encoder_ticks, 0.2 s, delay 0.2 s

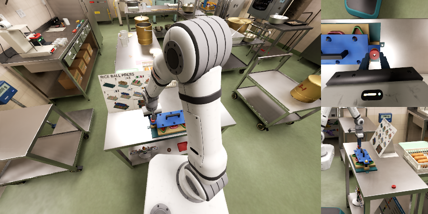R joints -34 21 128 0 29 15, 393 226 114, 1 0 -100, -33 94 0, 29. Torso joints 560. Camera 0 155 735, 62 3 -78, 5 -100 0
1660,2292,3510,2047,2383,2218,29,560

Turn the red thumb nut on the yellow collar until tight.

1662,2290,3512,2054,2387,2784,1,560
